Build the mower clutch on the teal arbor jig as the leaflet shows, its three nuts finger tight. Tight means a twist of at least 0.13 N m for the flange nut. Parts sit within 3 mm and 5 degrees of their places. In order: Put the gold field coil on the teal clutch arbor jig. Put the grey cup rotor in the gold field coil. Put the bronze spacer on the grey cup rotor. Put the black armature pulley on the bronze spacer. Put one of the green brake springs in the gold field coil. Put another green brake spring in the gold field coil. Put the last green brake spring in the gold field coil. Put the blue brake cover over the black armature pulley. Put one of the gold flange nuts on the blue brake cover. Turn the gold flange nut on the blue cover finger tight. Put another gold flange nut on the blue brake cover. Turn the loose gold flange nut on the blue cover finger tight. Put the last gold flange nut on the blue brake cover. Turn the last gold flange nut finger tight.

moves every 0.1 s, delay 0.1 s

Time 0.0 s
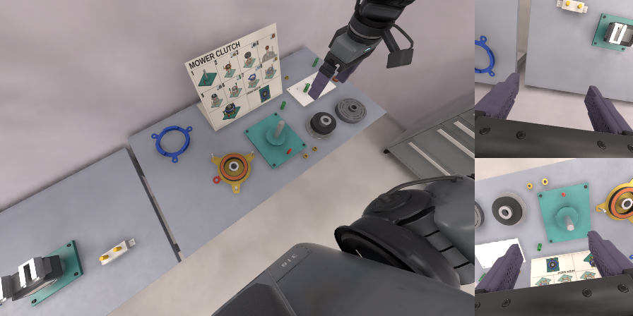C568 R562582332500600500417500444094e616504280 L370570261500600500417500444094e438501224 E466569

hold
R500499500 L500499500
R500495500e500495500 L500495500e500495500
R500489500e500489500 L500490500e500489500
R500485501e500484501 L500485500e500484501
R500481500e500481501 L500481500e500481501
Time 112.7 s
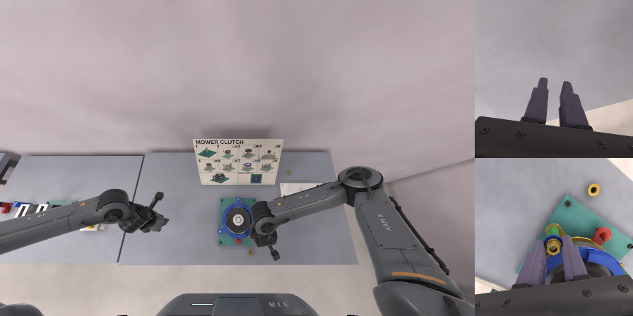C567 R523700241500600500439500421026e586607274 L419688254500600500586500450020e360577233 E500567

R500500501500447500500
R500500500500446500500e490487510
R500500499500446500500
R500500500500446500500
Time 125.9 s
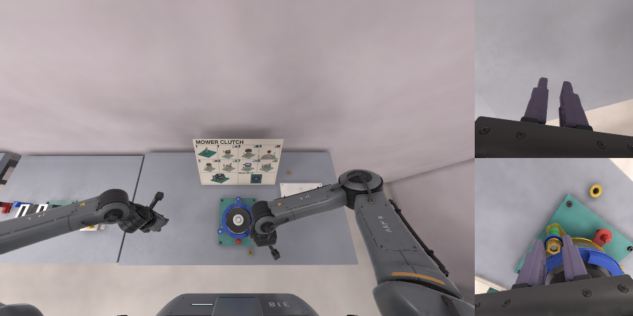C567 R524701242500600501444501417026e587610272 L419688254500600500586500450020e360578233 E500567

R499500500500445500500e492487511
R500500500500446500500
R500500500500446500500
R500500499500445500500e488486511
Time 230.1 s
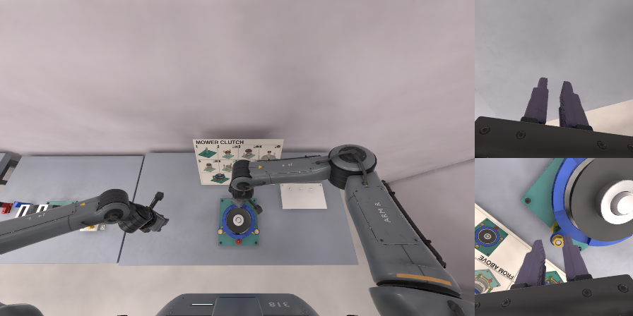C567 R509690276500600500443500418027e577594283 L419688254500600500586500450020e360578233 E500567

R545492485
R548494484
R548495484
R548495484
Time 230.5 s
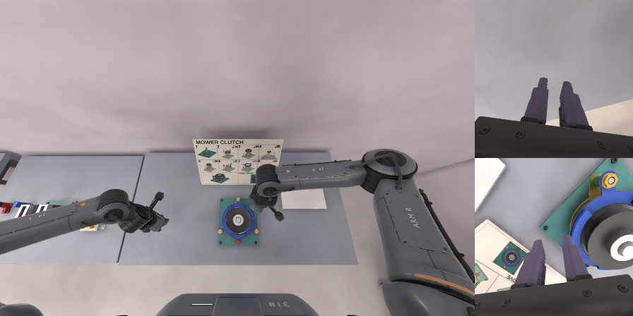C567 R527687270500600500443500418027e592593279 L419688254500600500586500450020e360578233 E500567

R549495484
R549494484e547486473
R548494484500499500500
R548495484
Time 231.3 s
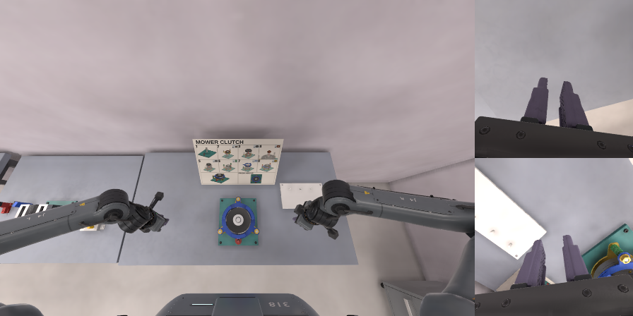C567 R571682256500600500443500418027e637581242 L419688254500600500586500450020e360577233 E500567

R522510493
R511509497
hold
hold
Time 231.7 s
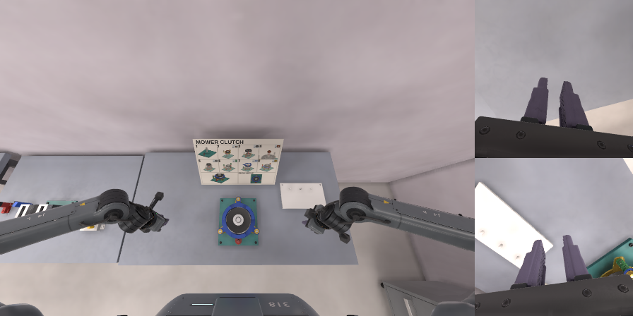C567 R577685254500600500443500418027e640580235 L419688254500600500586500450020e360577233 E500567

hold
hold
hold
hold
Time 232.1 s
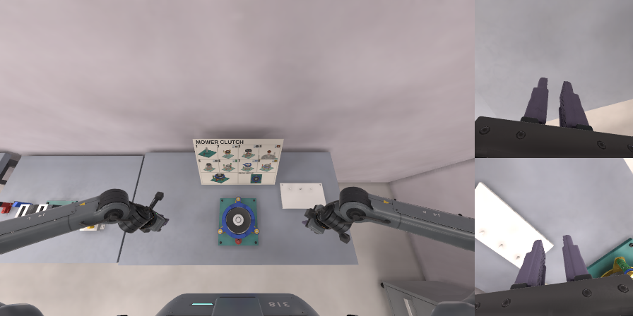C567 R577685254500600500443500418027e640580235 L419688254500600500586500450020e360577233 E500567

hold
hold
hold
hold
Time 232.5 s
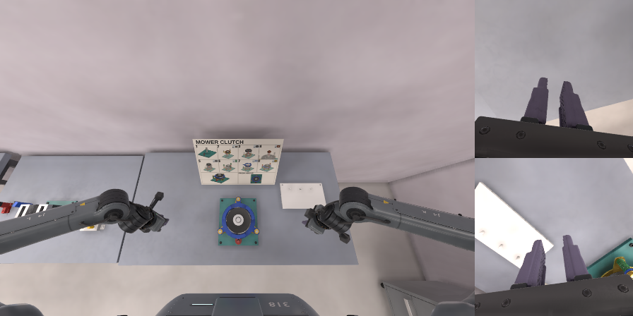C567 R577685254500600500443500418027e640580235 L419688254500600500586500450020e360577233 E500567

done
